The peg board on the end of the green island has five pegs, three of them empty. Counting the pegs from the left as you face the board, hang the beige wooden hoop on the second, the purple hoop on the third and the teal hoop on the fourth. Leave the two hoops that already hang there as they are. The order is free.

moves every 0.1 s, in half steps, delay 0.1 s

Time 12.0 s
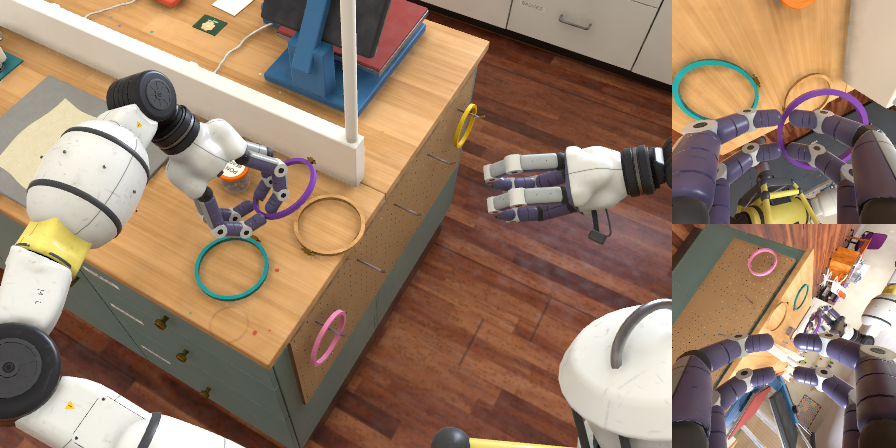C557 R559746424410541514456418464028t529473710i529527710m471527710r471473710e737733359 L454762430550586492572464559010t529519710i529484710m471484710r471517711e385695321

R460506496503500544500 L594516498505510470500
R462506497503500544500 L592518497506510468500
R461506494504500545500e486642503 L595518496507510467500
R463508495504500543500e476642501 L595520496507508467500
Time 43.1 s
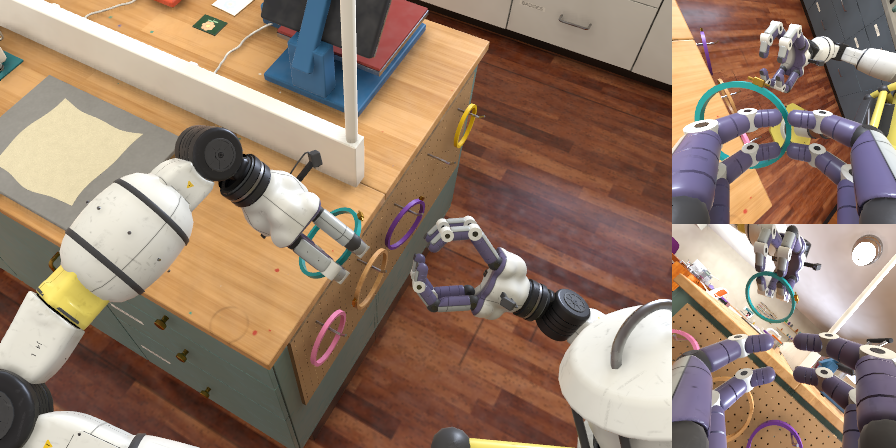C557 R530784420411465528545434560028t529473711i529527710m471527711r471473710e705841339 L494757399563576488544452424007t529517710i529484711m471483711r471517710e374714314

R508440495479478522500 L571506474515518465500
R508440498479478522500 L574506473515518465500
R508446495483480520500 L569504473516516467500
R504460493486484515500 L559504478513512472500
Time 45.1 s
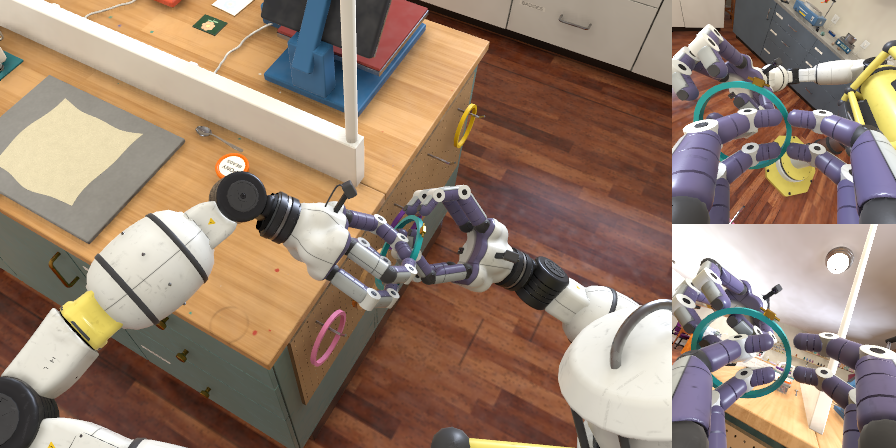C557 R522756419415449516539461584028t529473711i529527710m471527711r471473710e689836349 L519757390584551484508457410007t529517710i529485711m471483711r471517710e371725315

Rt501506500i500495500m500495500r500505500
hold
Ri500495500m500495500r500505500
Rt500503500i500495500m500495500r500505500
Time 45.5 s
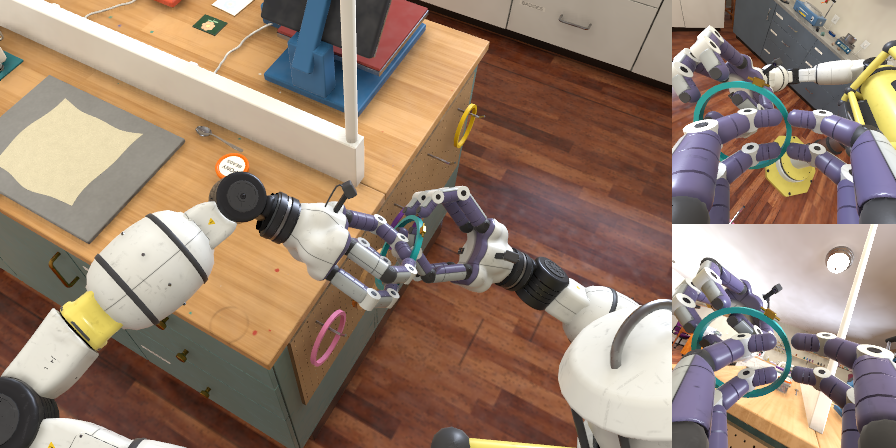C557 R522756419415449516539461584019t530478711i529523710m471523711r471477710e689836349 L519757390584551484508457410007t529517710i529485711m471483711r471517710e371725315

Rt500503500i500495500m500495500r500505500
Ri500495500m500495500r500505500
Rt500503500i500495500m500495500r500505500
Rt500504500i500501500m500495500r500505500
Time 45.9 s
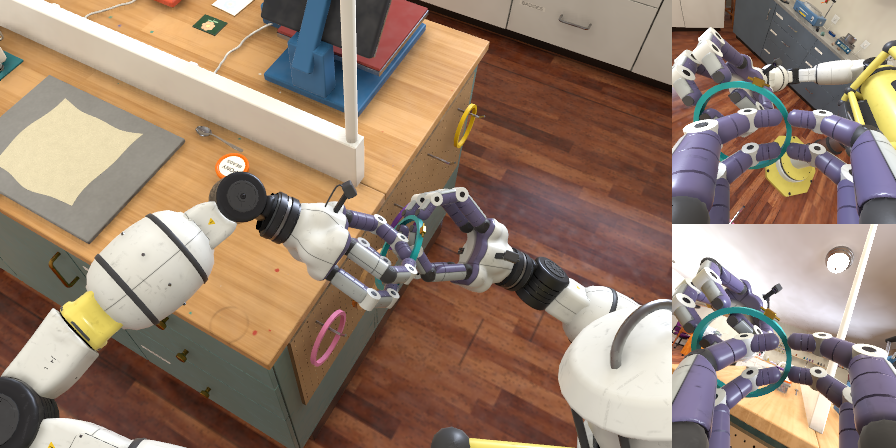C557 R522756419415449516539461584011t530481711i529518711m471517711r471482711e689836349 L519757390584551484508457410007t529517710i529485711m471483711r471517710e371725315

Rt500504500i500501500m500499500r500499500
Rt500504500m500500499r500499499
Rt500500499i500496498m500496498r500504498 Lt500495498i500513492
Rt500502497i500491496m500491495r500510496
R500500500499500502500t500505496i500487494m500486493r500513494
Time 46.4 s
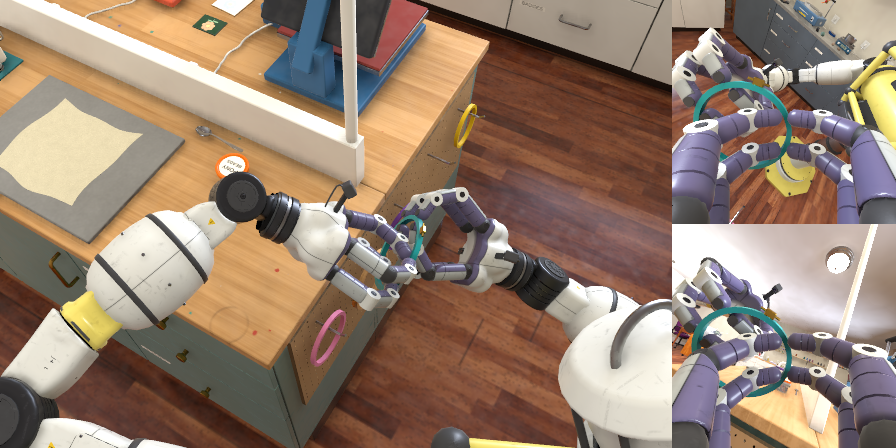C557 R522756419415449516539461584008t530484711i529518711m471516711r471483710e689836349 L519757390584551484508457410007t529517710i529485711m471483711r471517711e371725315

hold
Rt500506496i500489494r500512493
Rr500512494
Rt500506497
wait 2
Lt500497499i500507496m500507496r500494497
Lt500501500i500501500m500501500r500499500
Lt500502500i500498500m500498500r500502500
Lt500505500i500495500m500495500r500504500
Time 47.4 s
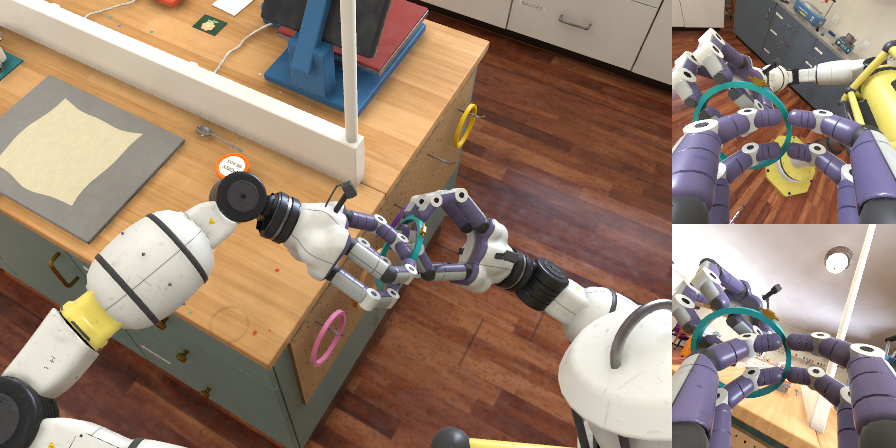C557 R522756419416449516539462584005t530485709i529515710m471515710r471484710e688837348 L519757390584551484508457410008t529518710i529485711m471483711r471517711e371725315

Lt500510501i500488500m500489500r500510500
Lt500507500i500489500m500491500
Li500493500m500495500r500506500
hold
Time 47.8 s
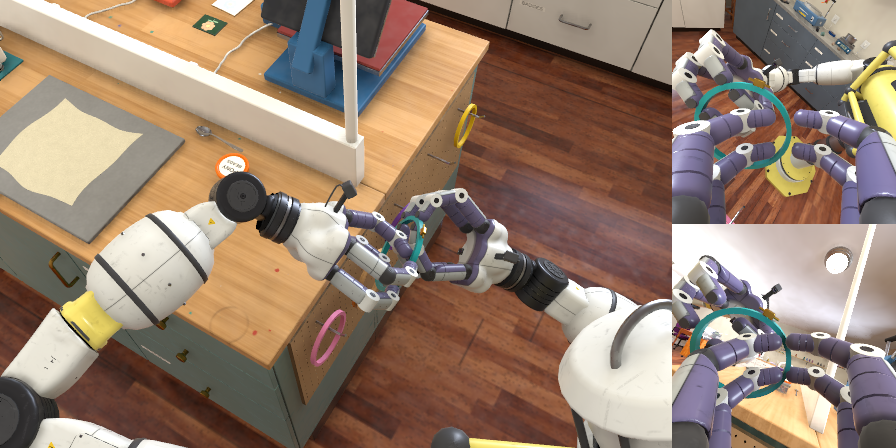C557 R522756419416449516539462584005t530485709i529515710m471515710r471484710e688837348 L519757390584551484508458410027t529527711i529474711m471473711r471526711e371725315

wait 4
R506502499 L494496501
R513508499501502498500 L483490504
R528518504502504497500 L475484506
R542530512506508494500e536508480 L472482506
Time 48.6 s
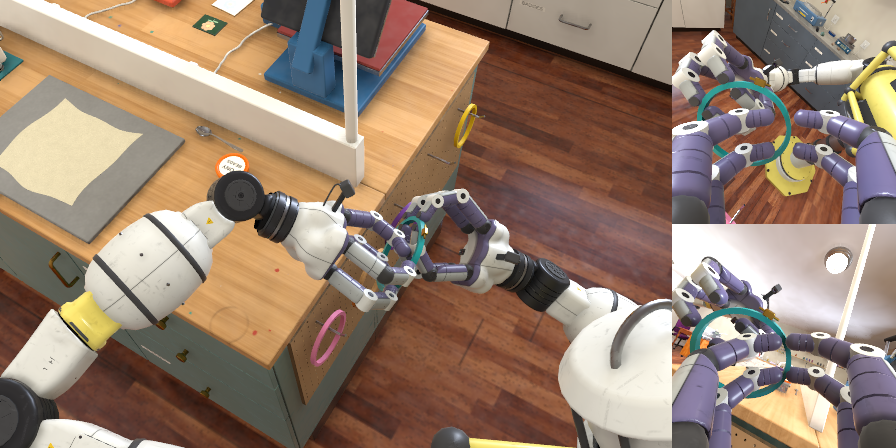C557 R523757419416449516539462584005t530485710i529515710m471515710r471484710e690837348 L518756390584551484508458410028t529527710i529473711m471473711r471527711e371725314

R557542526511512490500e549506479 L479486503
R567552540517518485500 L487492501
R571556549521520482500 L494498501
R571560556523522479500
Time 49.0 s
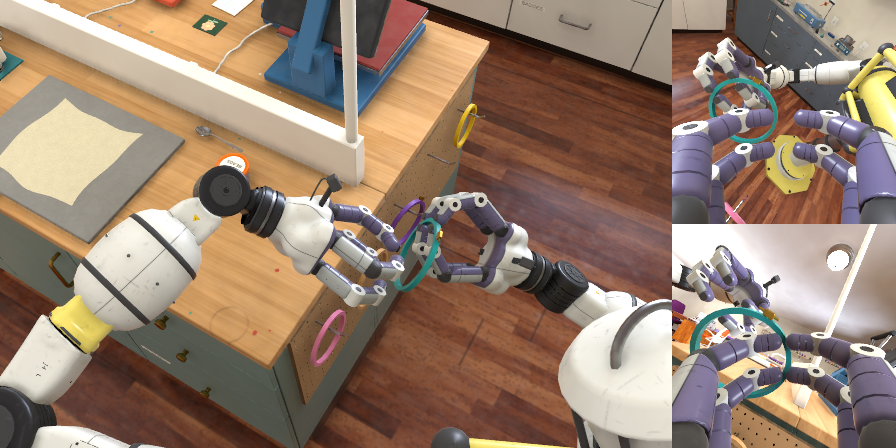C557 R533765424414454521544453577005t530485710i529515710m471515710r471484710e700838344 L513753391585551484508458410028t529527710i529473711m471473711r471527711e370727312

R567562563524522477500
R564562567524522477500
R561562572522520476500
R555558570522520476500i500490495r500513494
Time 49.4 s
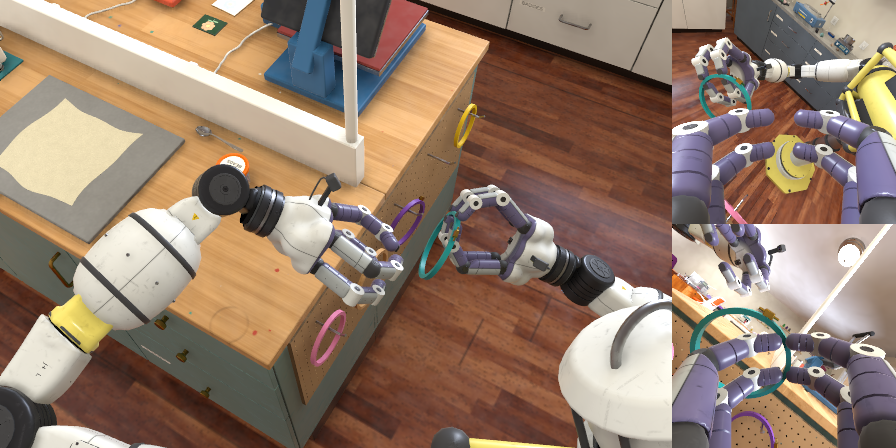C557 R548778437411463528546434559005t530485710i529515710m471515710r471484710e712835341 L513753391585551484508458410028t529527710i529473711m471473711r471527711e370726313

R551558577522520473500
R544556577522520473500
R542554583523518472500e515470517
R537554585523518472500e509468523
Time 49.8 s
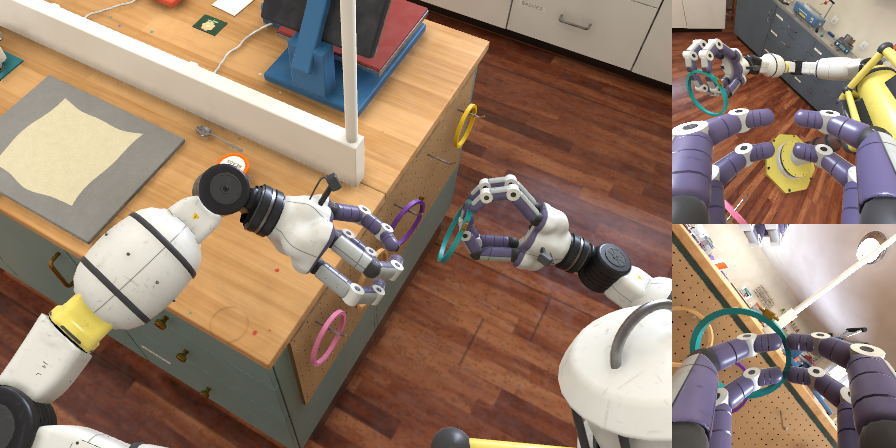C557 R558791452410473535540418541005t530485710i529515710m471515710r471485710e718830342 L513753391584551484508458410028t529527710i529473711m471473711r471527711e370726313

R533550590523518472500e505460529
R527550593521516471500e500458533
R521546594520516468500e492456540
R516546598520516468500e487452544
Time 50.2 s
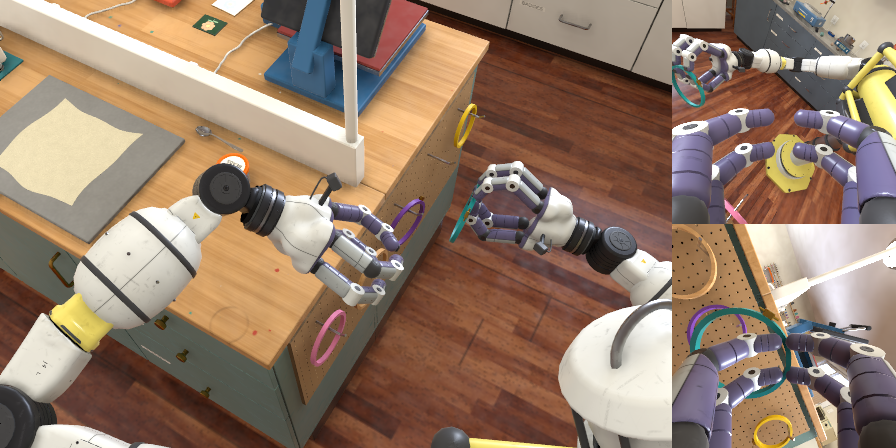C557 R565802471410484541526406521005t530485710i529515710m471515710r471485710e717825347 L513753391584551484508458410028t529527710i529473711m471473711r471527711e370726313

R512536593519514470500e481450545
R508532588517512473500e478450543
R504524569512510477500e482456536
R501514548508510484500
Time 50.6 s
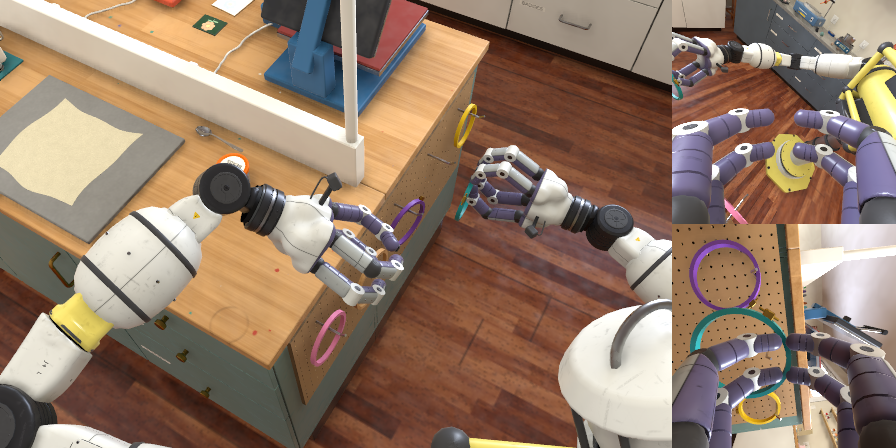C557 R568811490411495546508400504005t530485710i529515710m471515710r471485710e711818355 L513753391584551483508458410028t529527710i529473711m471473711r471527711e370726313

R500506526504508490500
hold
R499500502
hold
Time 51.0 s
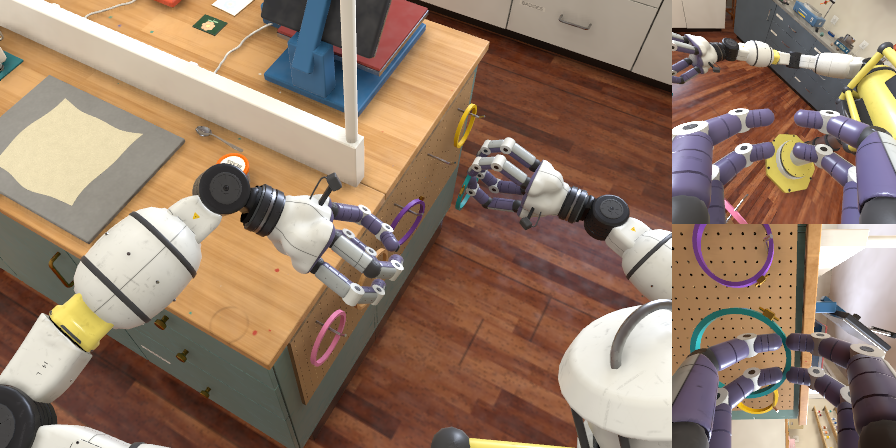C557 R569813497413499549501400499005t530485710i529515710m471515710r471485710e708815358 L513753391584551484508457410028t529527710i529473711m471473711r471527711e370726313

R498500499498500499500
hold
hold
R481500512
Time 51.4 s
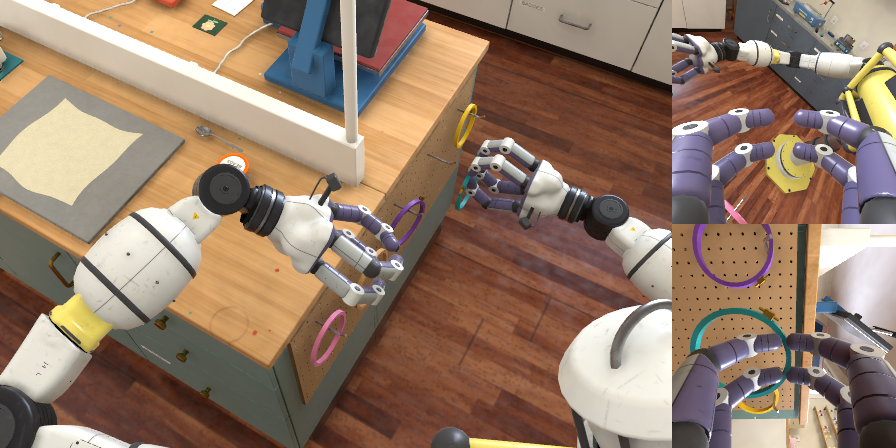C557 R569813497413500549500400500005t530485710i529515710m471515710r471485710e709814358 L513753391584551484508458410028t529527710i529473711m471473711r471527711e370726313

R461500525
R438500534
R436502538
R438504534r500513493
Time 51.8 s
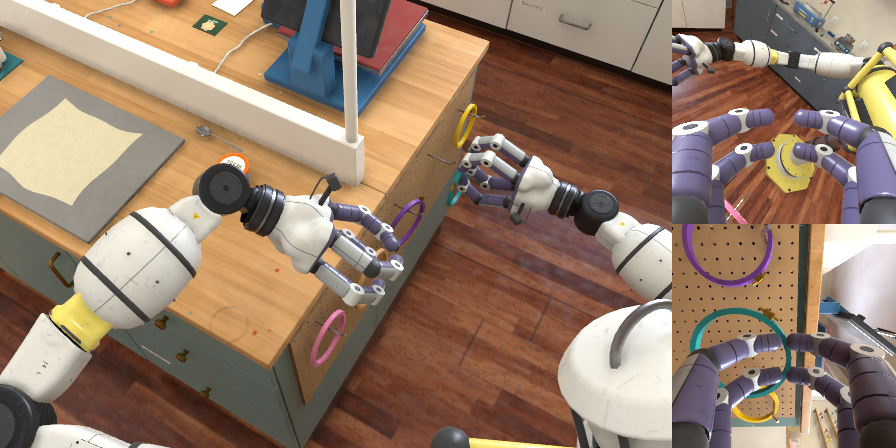C557 R562813501413500549500400500005t530485710i529515710m471515710r471485710e701813362 L513753391584551484508457410028t529527710i529473711m471473711r471527711e370726313

R448512531
R466520521
R483528513
R494528506
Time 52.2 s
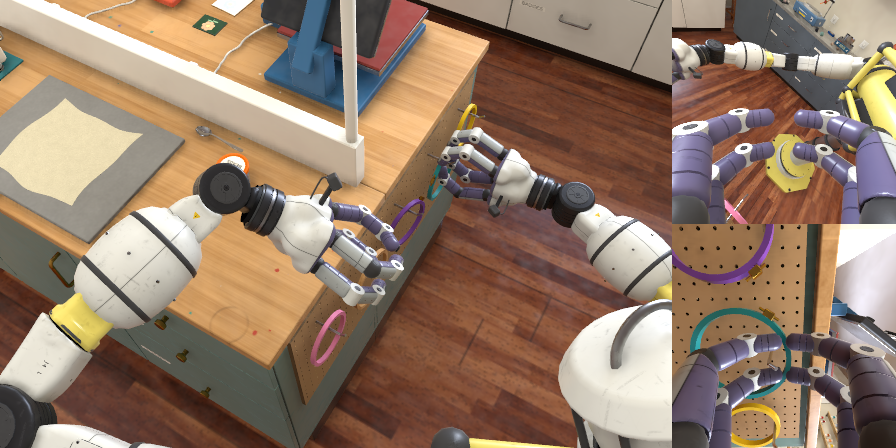C557 R551815507412499548500400500005t530485710i529515710m471515710r471485710e686813366 L513753391584551483508457410028t529527710i529473711m471473711r471527711e370726313

R496520502
R494510501
hold
hold
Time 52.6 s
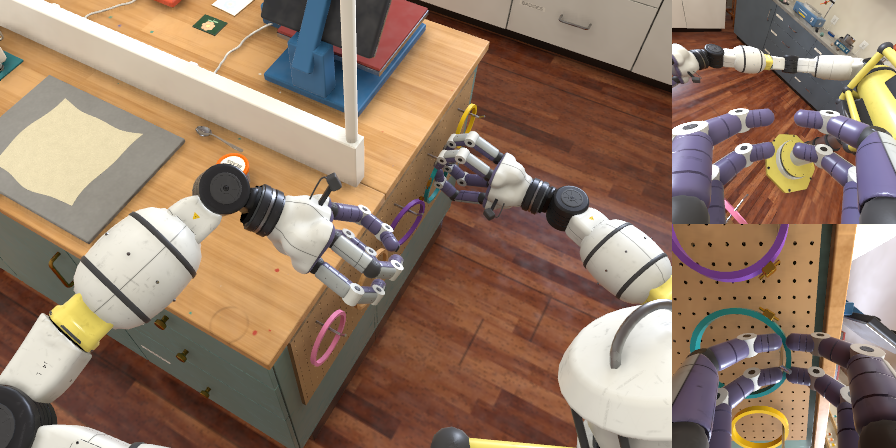C557 R550819508413500549500400500005t530485710i529515710m471515710r471485710e684815366 L513753391584551484508458410028t529527710i529473711m471473711r471527711e370726313

hold
hold
Rt500504498i500492496m500491496r500510494
Rt500501499i500497499m500497499r500504498
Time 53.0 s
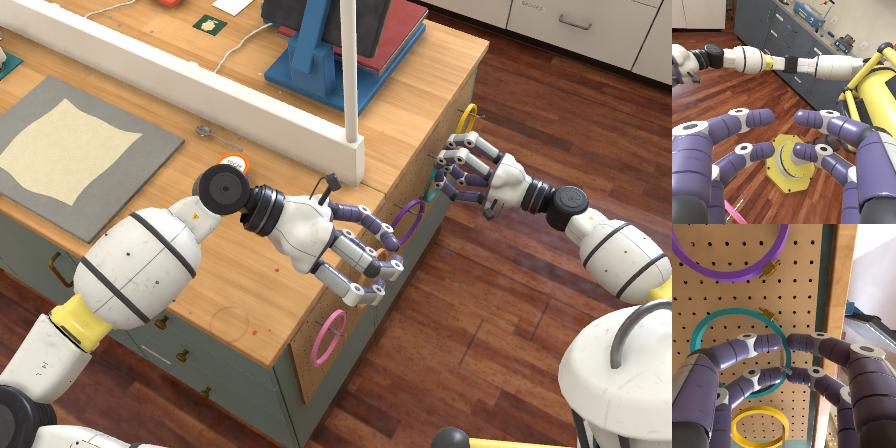C557 R550820508413500549500400500005t530485710i529515710m471515710r471485710e684814366 L513753391584551484508458410028t529527710i529473711m471473711r471527711e370726313

Rt500499500i500501500m500501500r500499500
Rt500497500i500503500m500503500r500497500
Rt500495500i500505500m500505500r500495500
Rt500489500i500511500m500512499r500489500
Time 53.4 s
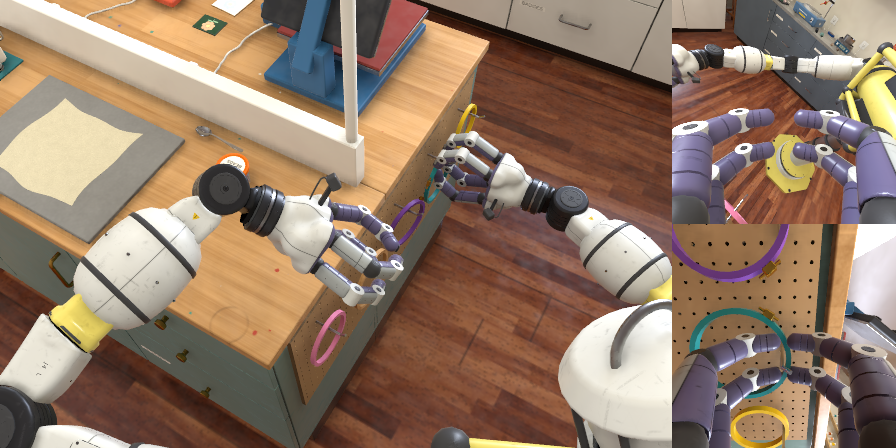C557 R550820508413500549500400500010t530482710i529518710m471517711r471482710e684814366 L513753391584551484508458410028t529527710i529473711m471473711r471527711e370726313

Rt500490500i500509500m500510499
Rt500495500m500506500r500494500
hold
hold
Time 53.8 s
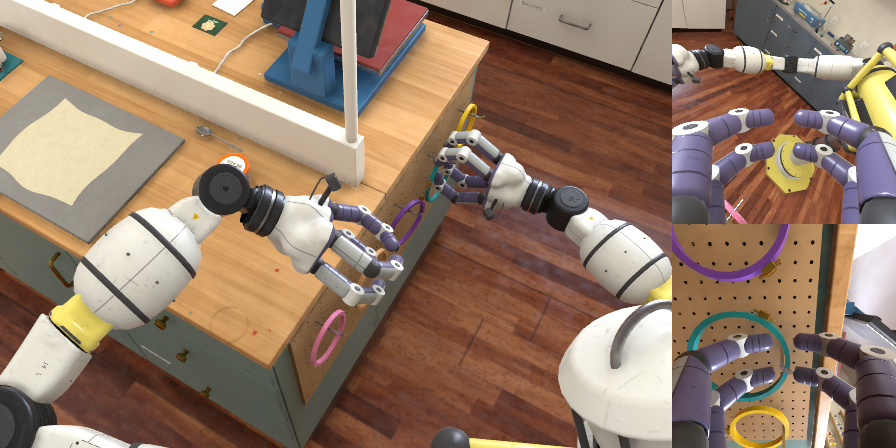C557 R550820508413500549500400500029t530473710i529527710m471527710r471473710e684814366 L513753391584551484508458410028t529527710i529473711m471473711r471527711e370726313

Rt500500501
hold
R504500498
R518500490
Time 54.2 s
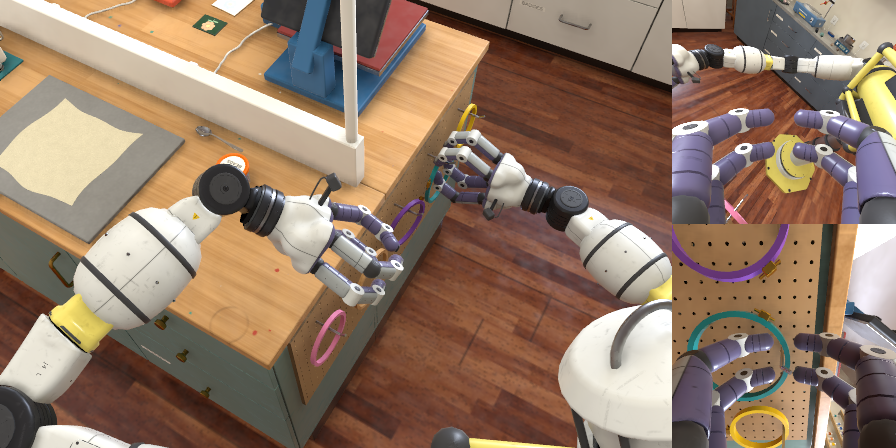C557 R550820508413500549500400500029t530473711i529527710m471527711r471473710e684814366 L513753391584551484508458410028t529527710i529473711m471473711r471527711e370726313

R536500480
R554500468
R565500461
R574500457
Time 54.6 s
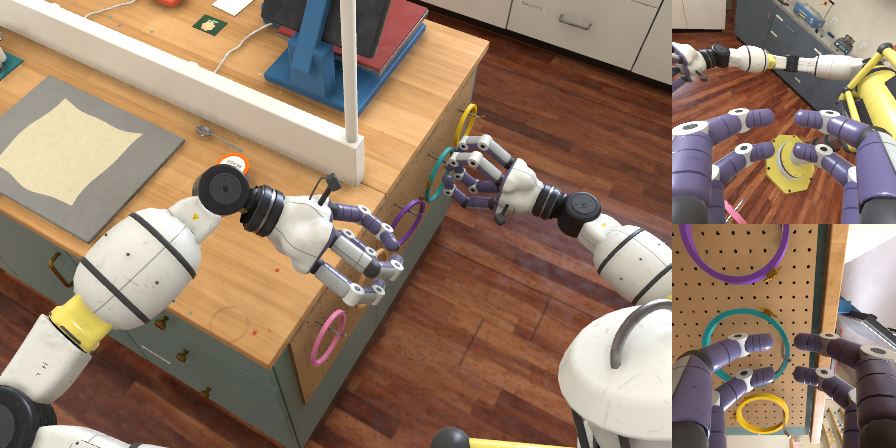C557 R558820503414500551500400500029t530473711i529527710m471527711r471473710e693816363 L513753391585551484508458410028t529527710i529473711m471473711r471527711e370727313

R579500453
R581500450
R580498451e577516454
R564498462
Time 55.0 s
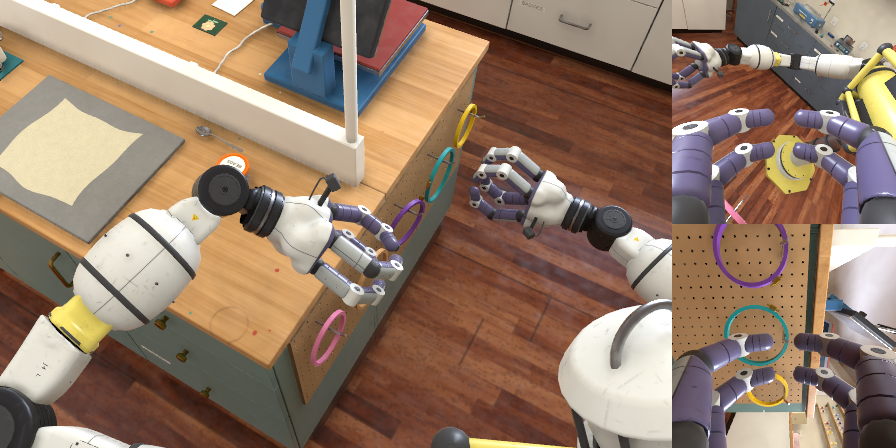C557 R575820493414501551499400500029t530473711i529527710m471527711r471473710e712817355 L513753391585551484508458410028t529527710i529473711m471473711r471527711e370727312

R541500476
R519500488
hold
hold
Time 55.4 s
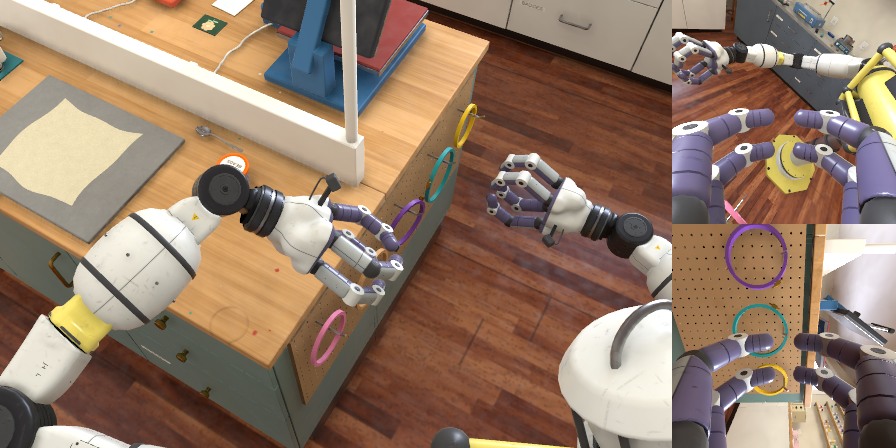C557 R582820489413500550500400500029t530473711i529527710m471527711r471473710e722818349 L513753391585551484508458410028t529527710i529473711m471473711r471527711e370727313

hold
hold
hold
hold
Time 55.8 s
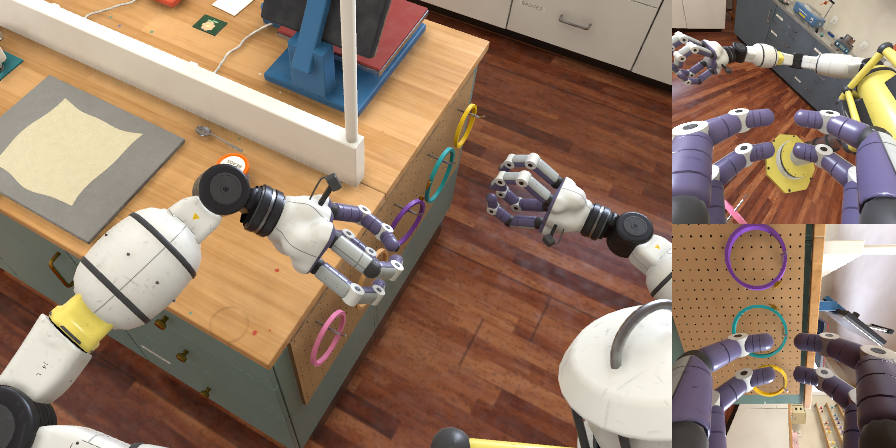C557 R582820489413500549500400500029t530473711i529527710m471527711r471473710e721819349 L513753391584551484508458410028t529527710i529473711m471473711r471527711e370726313

hold
hold
hold
hold
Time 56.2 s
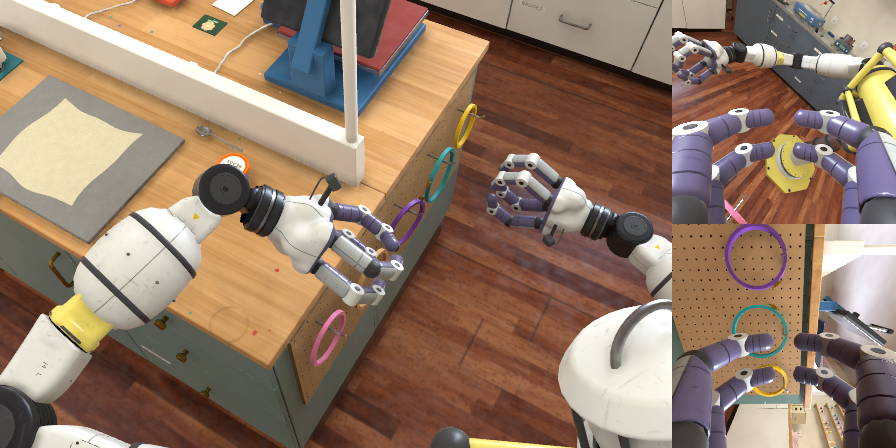C557 R582820489413500549500400500029t530473711i529527710m471527711r471473710e721819349 L513753391584551484508458410028t529527710i529473711m471473711r471527711e370726313

hold
hold
hold
hold
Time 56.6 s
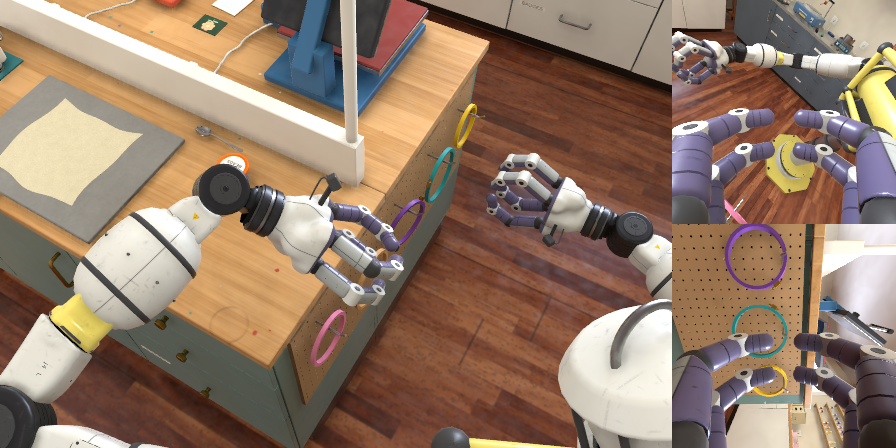C557 R582820489413500549500400500029t530473711i529527710m471527711r471473710e721819349 L513753391584551484508458410028t529527710i529473711m471473711r471527711e370726313

done
